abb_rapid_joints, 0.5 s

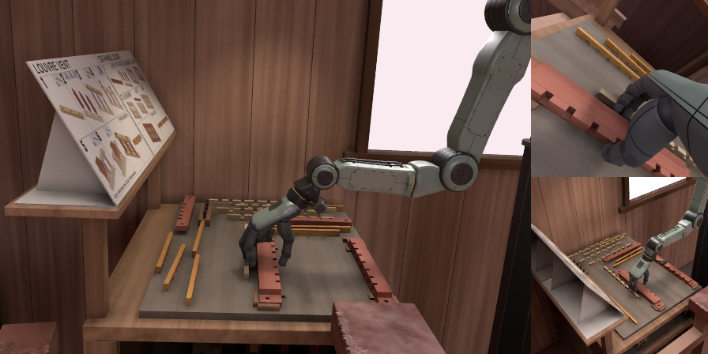R joints -4 10 85 -5 -57 6, 651 40 50, 0 -3 -100, 100 -2 1, 57, tips 20 18 149, 31 94 150, 9 94 150, -13 49 77. Torso joints 752. Base. Camera 764 1267 592, -8 -96 -26, -100 7 5
MoveAbsJ [-3.8,9.6,84.7,-5.2,-57.3,6.0], vmax, fine, tool0;
g_MoveTo 56.9;
Set_thumb [19.7,17.9,148.5];
Set_index [30.7,93.7,150.2];
Set_middle [8.5,94.1,150.1];
Set_ring [-13.5,49.0,77.4];
Set_torso [751.5];
Set_base [0.0,0.0,0.0];

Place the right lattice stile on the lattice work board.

MoveAbsJ [-2.7,10.3,89.3,-4.4,-61.5,4.3], vmax, fine, tool0;
g_MoveTo 51.7;
Set_thumb [19.7,21.5,148.5];
Set_index [30.7,90.2,150.2];
Set_middle [8.5,89.8,150.1];
Set_ring [-13.0,48.4,79.0];
Set_base [-0.2,0.0,0.0];
